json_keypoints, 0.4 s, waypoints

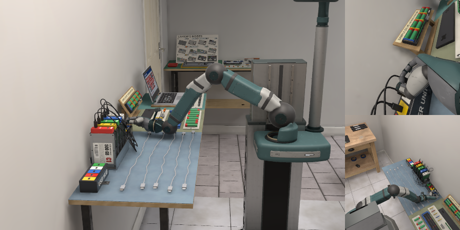R -108 -739 79, 36 -92 12, -91 -38 -14, 0, tips 18 39 106, 19 52 108, 7 46 62. Base. Camera 1790 -327 681, -95 -8 -29, -8 100 -2
{"arm": {"points": [-151.5, -627.7, 64.2, -98.8, -734.7, 80.0, -117.1, -742.3, 77.2], "thumb": [18.1, 38.6, 105.8], "index": [19.1, 51.9, 108.4], "middle": [6.6, 45.5, 62.2]}, "base": [0.0, 0.0, 0.000]}

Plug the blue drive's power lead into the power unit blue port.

{"arm": {"points": [-151.5, -628.0, 62.8, -98.8, -735.2, 78.3, -117.1, -742.7, 75.3], "thumb": [21.6, 61.7, 89.5], "index": [25.0, 30.4, 90.3], "middle": [6.6, 45.5, 62.4]}}
